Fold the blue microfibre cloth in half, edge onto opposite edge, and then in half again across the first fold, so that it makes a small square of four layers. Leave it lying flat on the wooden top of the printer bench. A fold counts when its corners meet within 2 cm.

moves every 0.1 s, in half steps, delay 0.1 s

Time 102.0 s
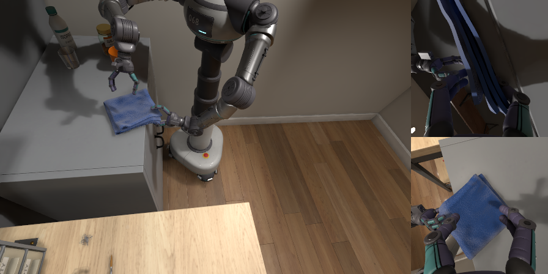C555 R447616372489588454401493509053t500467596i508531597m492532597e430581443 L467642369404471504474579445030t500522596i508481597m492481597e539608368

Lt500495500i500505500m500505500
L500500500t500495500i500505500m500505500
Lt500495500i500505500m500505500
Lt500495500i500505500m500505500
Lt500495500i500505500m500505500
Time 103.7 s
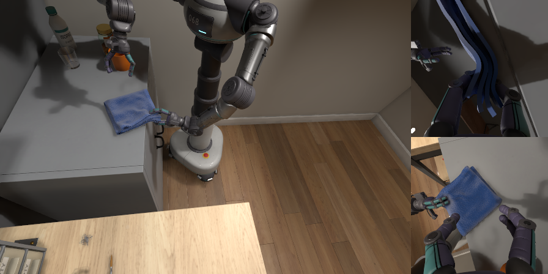C555 R442607387489588454401493509053t500467596i508531597m492532597e423576459 L467642369404471504474579445005t500513597i508497598m492497598e539608368

R496478572 Lt500471482
R503484566 Li500520487
R503492539
hold
hold
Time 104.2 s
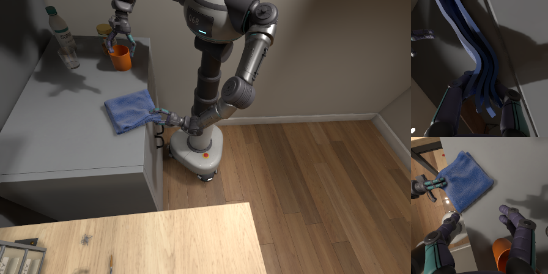C555 R441603402489588454401493509053t500467596i508531597m492532597e422574471 L467642369404471504474579445004t500512597i508497598m492497597e539608368

hold
R502498501 L496476498512500490500
L495454497523500480500
L493442496527500477500
R500500500 L490440497527498477500
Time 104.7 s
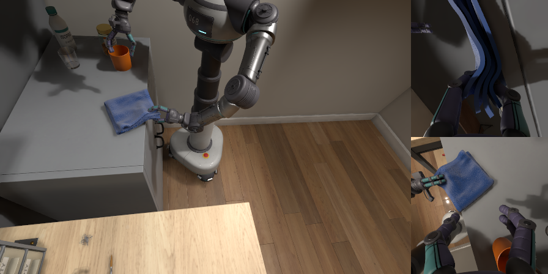C555 R441603402489588454401493509053t500467596i508531597m492532597e422574471 L466637369403478501480585452004t500512597i508497598m492497597e541602364

L487436496526494479500
L485434495526490479500
L483434494526488479500m500519488
L484432492526488479500
L486430488527488482500
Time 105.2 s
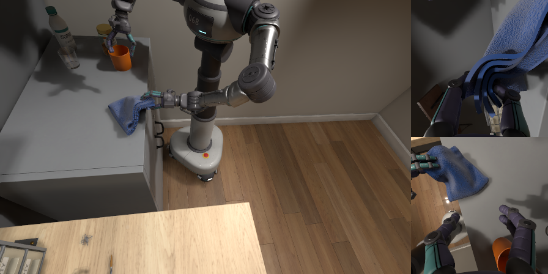C555 R441603402489588454401493509053t500467596i508531597m492532597e422574471 L462620367400498492501597474004t500512597i508498597m492497597e546586357

L486428482525484485500
L489426477520480490500
L493424472519476494500
L495422469518474495500e501438507
Re499508497 L495426469518476495500
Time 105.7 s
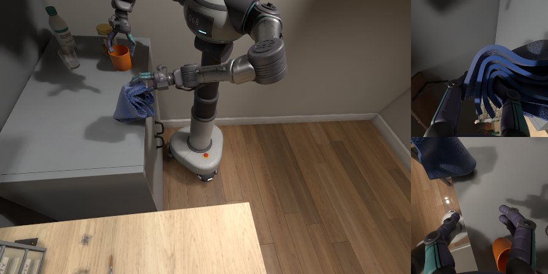C555 R441603402489588454401493509053t500467596i508531597m492532597e422574471 L459601362404513477514599496004t500512597i508498597m492497597e546568356

L497454479512484497500
hold
L501498498500498500500
hold
hold
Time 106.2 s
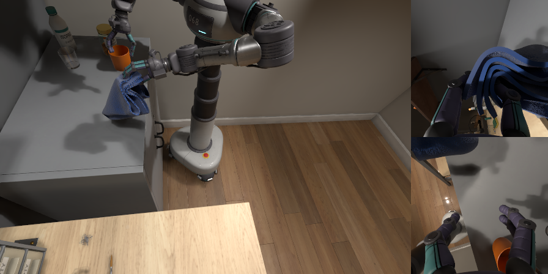C555 R441603402489588454401493509053t500467596i508531597m492532597e422575471 L459591357407518467516598506004t500512597i508498597m492497597e547559358

hold
hold
hold
hold
hold
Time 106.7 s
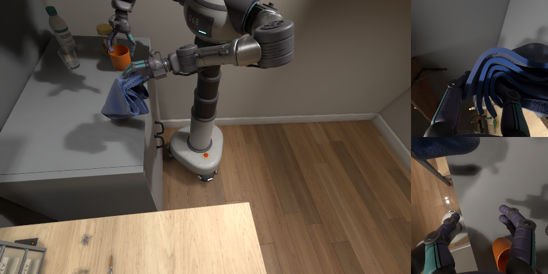C555 R441603402489588454401493509053t500467596i508531597m492532597e422575471 L459591357407517467516598506004t500512597i508498597m492497597e547559358

hold
hold
hold
hold
hold
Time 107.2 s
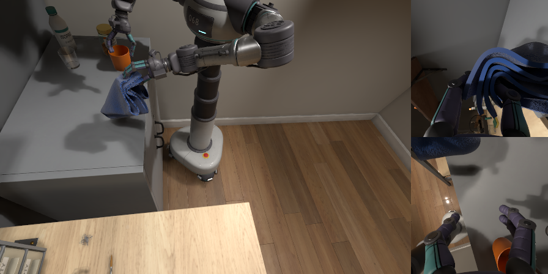C555 R441603402489588454401493509053t500467596i508531597m492532597e422575471 L459591357407517467516598506004t500512597i508498597m492497597e547559358

hold
hold
hold
hold
hold
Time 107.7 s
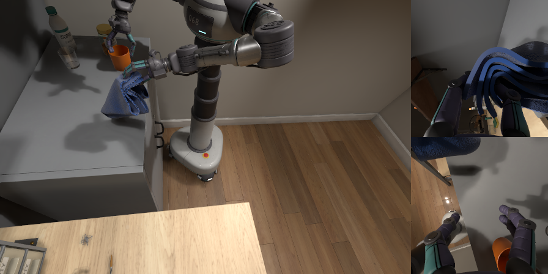C555 R441603402489588454401493509053t500467596i508531597m492532597e422575471 L459591357407517467516598506004t500512597i508498597m492497597e547559358

hold
hold
hold
hold
hold
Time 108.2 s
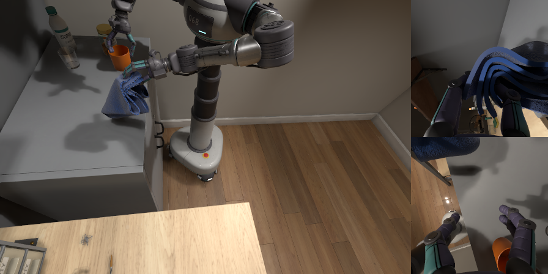C555 R441603402489588454401493509053t500467596i508531597m492532597e422575471 L459591357407517467516598506004t500512597i508498597m492497597e547559358

hold
hold
hold
hold
hold
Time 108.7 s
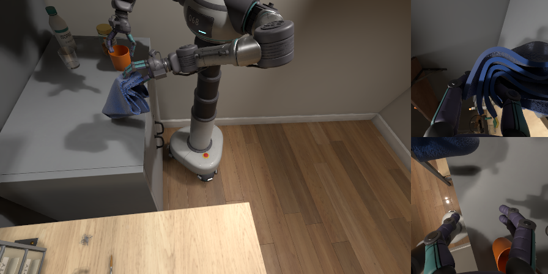C555 R441603402489588454401493509053t500467596i508531597m492532597e422575471 L459591357407517467516598506004t500512597i508498597m492497597e547559358

hold
hold
hold
hold
hold
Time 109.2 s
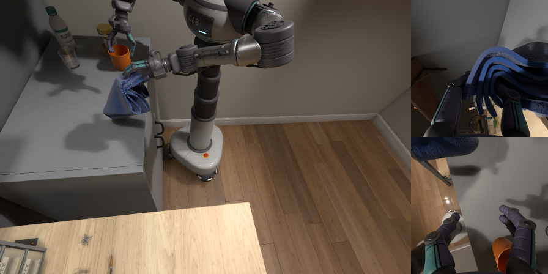C555 R441603402489588454401493509053t500467596i508531597m492532597e422575471 L459591357407517467516598506004t500512597i508498597m492497597e547559358

hold
hold
hold
hold
hold
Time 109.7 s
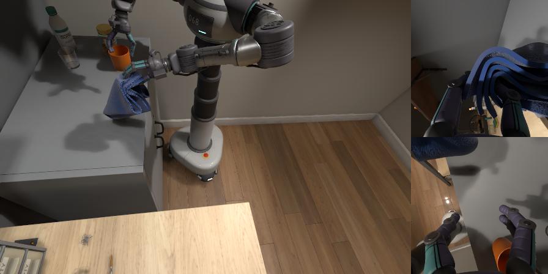C555 R441603402489588454401493509053t500467596i508531597m492532597e422575471 L459591357407517467516598506004t500512597i508498597m492497597e547559358

hold
hold
hold
hold
hold
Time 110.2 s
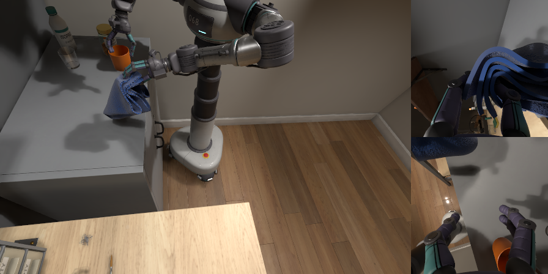C555 R441603402489588454401493509053t500467596i508531597m492532597e422575471 L459591357407517467516598506004t500512597i508498597m492497597e547559358

hold
hold
L517500470504490495500
L533498438508480488500
L539498425509476487500
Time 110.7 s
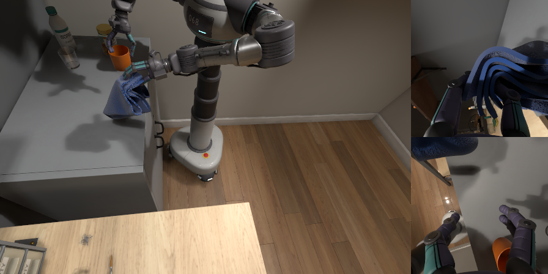C555 R441603402489588454401493509053t500467596i508531597m492532597e422575471 L460591355408519465518598508004t500512597i508498597m492497597e548559358

L539498425509476487500
L538498427510476485500
L538498427510476485500
L538498427509476487500
L538500427509476487500
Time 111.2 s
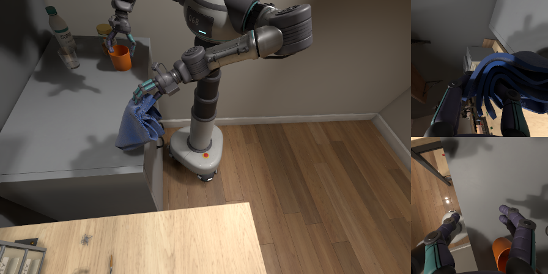C555 R441603402489588454401493509053t500467596i508531597m492532597e422575471 L472591332423536447528593522004t500512597i508498597m492497597e554550361

L540502428508476484500e495478511
L541502429510476485500
L547508432512476488500
L551514436515476487500
L554520440517476488500
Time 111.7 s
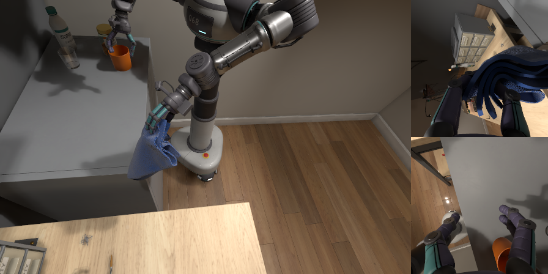C555 R441603402489588454401493509053t500467596i508531597m492532597e422575471 L482592315440549436533587536003t500512597i508498597m492497597e552545363

L556522440517478488500
L552524448516480490500
L547518454512480493500
L545514453512480493500e398518530
L550512449513480491500e417546511
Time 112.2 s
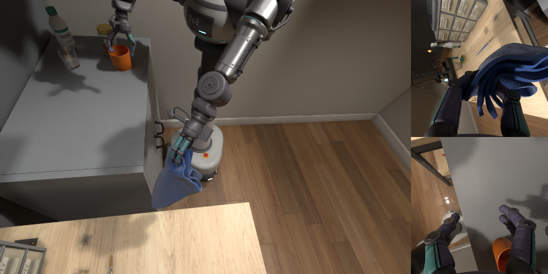C555 R441603402489588454401493509053t500467596i508531597m492532597e422575471 L497598299459563435532577555003t500513597i508499597m492498597e537541369

L554520449516478490500
L554526453515480492500
L552528461512484493500
L551528469509486495500
L548528475505488498500
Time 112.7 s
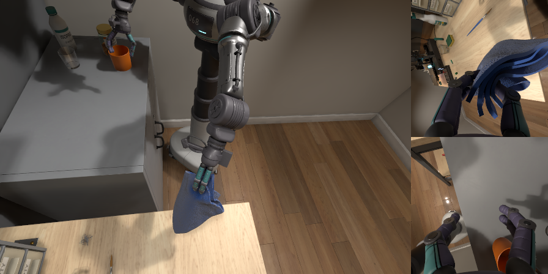C555 R441603402489588454401493509053t500467596i508531597m492532597e422575471 L510604287475574438527567569003t500513597i508499597m492498597e526555366

L545528477505490498500
L545528477505490498500
L545530477505488498500
L538526481505490498500
L522514491
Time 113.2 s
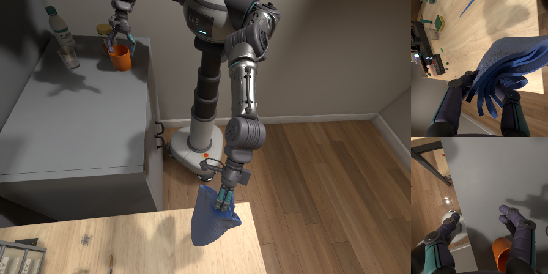C555 R441603402489588454401493509053t500467596i508531597m492532597e422575471 L522612280483578439521563575003t500513597i508499597m492498597e533566360

hold
hold
hold
hold
hold
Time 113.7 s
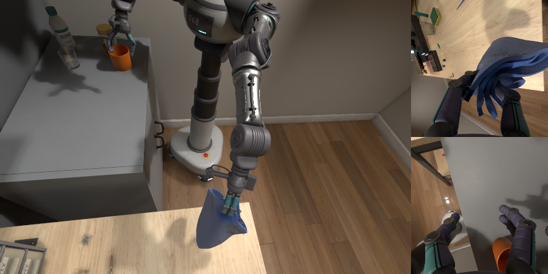C555 R441603402489588454401493509053t500467596i508531597m492532597e422575471 L525614279485579440520562576003t500513597i508499597m492498597e536569359

hold
hold
hold
hold
hold
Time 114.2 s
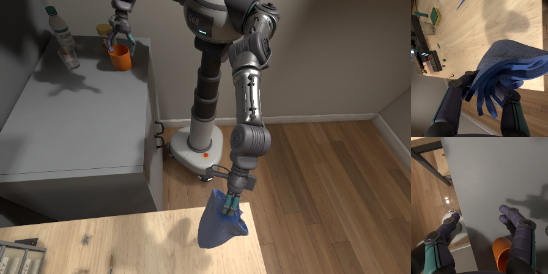C555 R441603402489588454401493509053t500467596i508531597m492532597e422575471 L525614279484579440520562576003t500513597i508499597m492498597e536569359

hold
hold
hold
hold
hold
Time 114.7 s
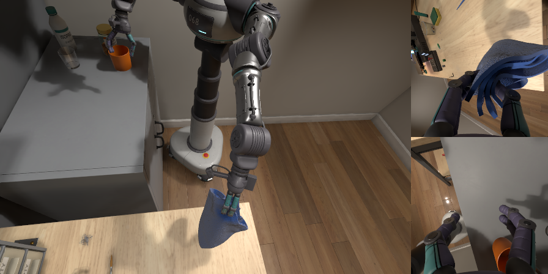C555 R441603402489588454401493509053t500467596i508531597m492532597e422575471 L525614279484579440520562576003t500513597i508499597m492498597e536569359

hold
hold
hold
hold
hold
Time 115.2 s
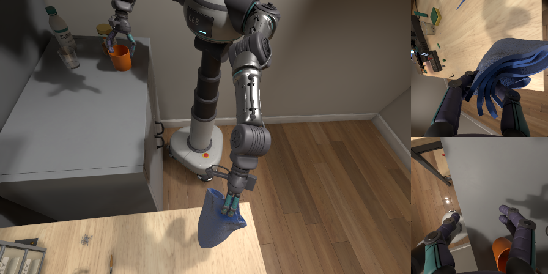C555 R441603402489588454401493509053t500467596i508531597m492532597e422575471 L525614279484579440520562576003t500513597i508499597m492498597e536569359

hold
hold
hold
hold
hold
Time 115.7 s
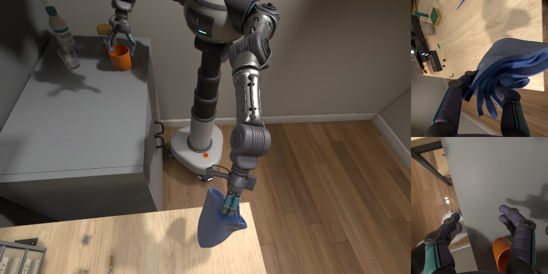C555 R441603402489588454401493509053t500467596i508531597m492532597e422575471 L525614279484579440520562576003t500513597i508499597m492498597e536569359

hold
hold
hold
hold
hold
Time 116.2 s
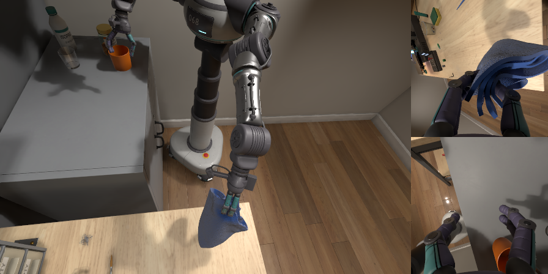C555 R441603402489588454401493509053t500467596i508531597m492532597e422575471 L525614279484579440520562576003t500513597i508499597m492498597e536569359

hold
hold
hold
hold
hold
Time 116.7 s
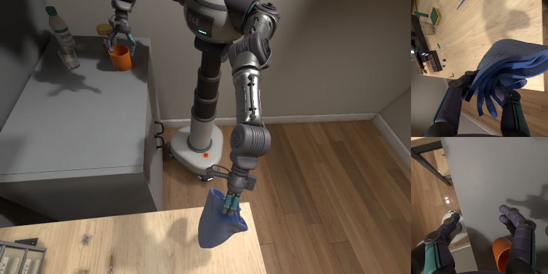C555 R441603402489588454401493509053t500467596i508531597m492532597e422575471 L525614279484579440520562576003t500513597i508499597m492498597e536569359

hold
hold
hold
L507502490493490501500
L514506480483478503500
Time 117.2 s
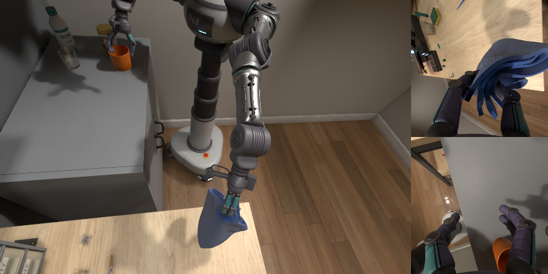C555 R441603402489588454401493509053t500467596i508531597m492532597e422575471 L525614278485578439519562576003t500513597i508499597m492498597e536569359

L518508477479474503500
L518510477479476503500
L515514483480480504500
L511520487483484503500
L507526495488490501500
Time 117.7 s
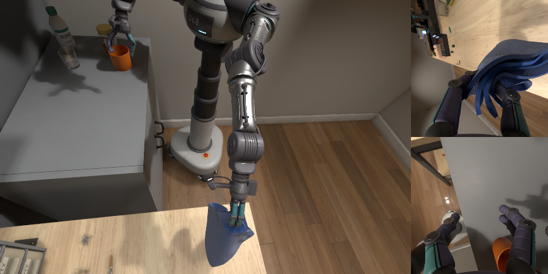C555 R441603402489588454401493509053t500467596i508531597m492532597e422575471 L530617273496566425504575566003t500512597i508499597m492497597e534574359

L504532500491496500500
L504536502491498500500
L505538504493500501500
L505536509493500501500
L508536511495502502500
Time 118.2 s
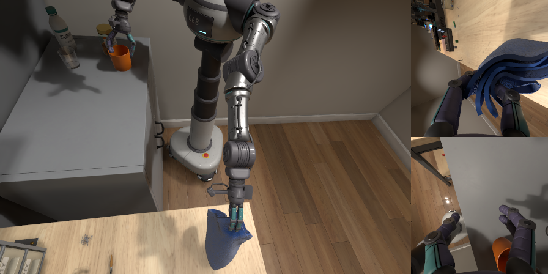C555 R441603402489588454401493509053t500467596i508531597m492532597e422575471 L531625273499559419501581559003t500512597i508498597m492497597e535581359

L509536513497502501500
L510534516498502499500
L507532517498504499500
L504528515497504501500
L502516510
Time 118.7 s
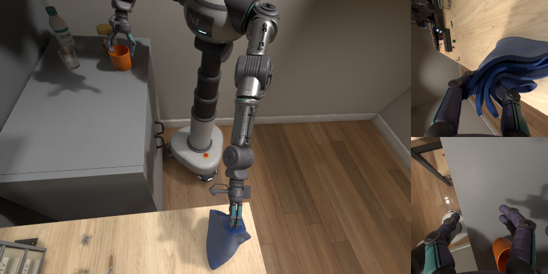C555 R441603402489588454401493509053t500467596i508531597m492532597e422575471 L533636277498556417502583556003t500512597i508498597m492497597e543580357

hold
hold
hold
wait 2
L497510501499502497500
L496520503500504496500
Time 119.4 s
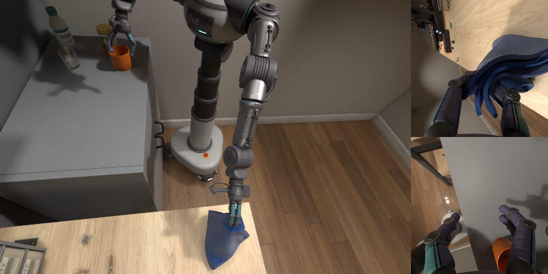C555 R441603402489588454401493509053t500467596i508531597m492532597e422575471 L533638277497556417502583556003t500512597i508498597m492497597e543581357

L496524503500506496500
L495522502500506496500
L495522502499504493500
L495522502499504493500
L496514503
